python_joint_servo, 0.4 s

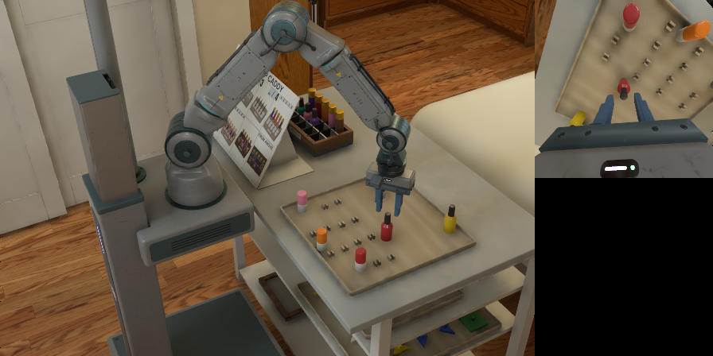R joints 26 35 -13 106 13 39 -84, 483 -287 105, 0 0 -100, -61 79 0, 36. Torso joints 487. Camera -311 -1345 1161, 33 74 -59, 90 -44 -5
arm.servo_j([0.446, 0.612, -0.222, 1.853, 0.222, 0.689, -1.459])
arm.gripper.move(0.036)
torso.move(0.487)

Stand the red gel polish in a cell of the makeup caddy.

arm.servo_j([0.462, 0.670, -0.199, 1.863, 0.236, 0.620, -1.469])
